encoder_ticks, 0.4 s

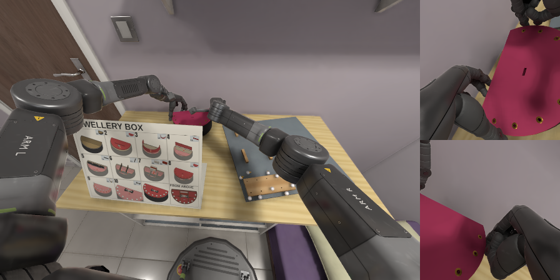R joints 80 -7 -83 45 19 -47 69, 728 99 76, 40 7 -91, 91 11 41, 0, tips 21 44 80, 17 47 124, 6 44 75, -10 40 66, -22 39 60. L joints 105 34 -124 54 127 -37 -21, 691 281 80, -1 0 -100, -89 45 1, 79, tips 11 10 123, 23 -91 126, 6 -75 125, -10 -41 59, -22 -40 53. Torso joints 232. Base. Head 9 42. Camera 126 15 537, 66 12 -75, 16 -99 -1
2961,1973,1104,2558,2262,1511,2832,0,21,44,80,17,47,124,6,44,75,-10,40,66,-22,39,60,3244,2434,636,2663,3496,1624,1810,79,11,10,123,23,-91,126,6,-75,125,-10,-41,59,-22,-40,53,232,0,0,2048,2153,2531

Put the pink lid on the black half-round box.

2966,1992,1110,2579,2270,1506,2822,0,22,45,81,17,46,124,6,44,75,-10,40,66,-22,39,60,3251,2448,640,2670,3492,1615,1804,96,14,13,123,23,-104,125,6,-98,125,-10,-40,63,-22,-40,55,232,0,0,2048,2152,2531
